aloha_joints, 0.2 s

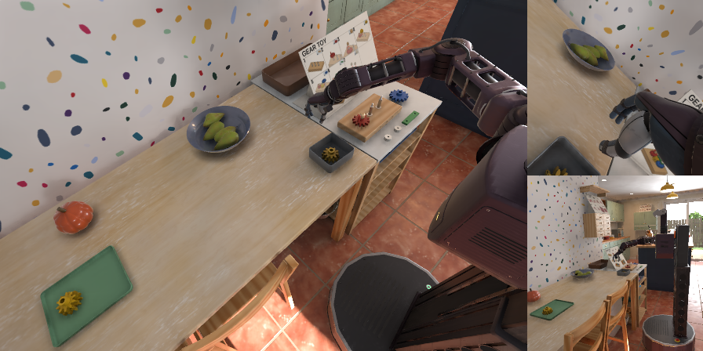R joints 84 52 -93 101 51 -64 66, 570 -207 163, 0 0 -100, 99 -10 0, 37, tips 13 14 105, 20 64 106, 5 64 105, -9 34 56, -18 33 50. Torso joints 629. Base. Camera 197 407 809, 45 -39 -81, -76 -65 -11
[1.464, 0.907, -1.624, 1.771, 0.887, -1.122, 1.145, 0.46, 0.013, 0.014, 0.105, 0.020, 0.064, 0.106, 0.005, 0.064, 0.105, -0.009, 0.034, 0.056, -0.018, 0.033, 0.050, 0.629, 0.000, 0.000, 0.000]

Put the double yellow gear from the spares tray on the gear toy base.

[1.463, 0.911, -1.624, 1.773, 0.886, -1.119, 1.144, 0.46, 0.013, 0.014, 0.105, 0.020, 0.064, 0.106, 0.005, 0.064, 0.105, -0.009, 0.034, 0.056, -0.018, 0.033, 0.050, 0.629, -0.003, 0.057, 0.100]
